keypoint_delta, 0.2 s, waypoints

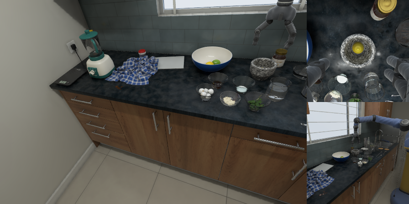R 557 430 850, -1 100 0, 87 0 -49, 119, tips 0 -71 177, 15 70 178, -15 70 178. Camera 641, -9 66 74, 99 14 0

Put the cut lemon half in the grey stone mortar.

R499485501498501500506499496t500499500i500500500m500501500
